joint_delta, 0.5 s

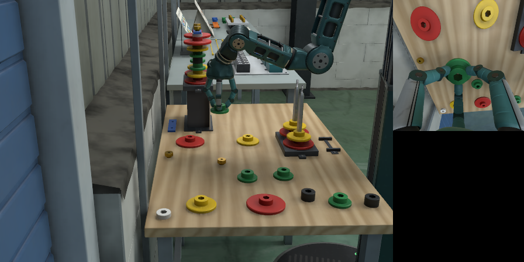R joints -17 6 107 -25 -81 -142, 457 70 190, 0 1 -100, -92 40 0, 34, tips 0 -27 152, 21 12 152, -22 13 152. Torso joints 812. Base. Camera 154 1556 650, 24 -91 -35, -97 -25 -1

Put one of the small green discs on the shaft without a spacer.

R598440783460272444485t500513495i483491492m515491493 B500500500
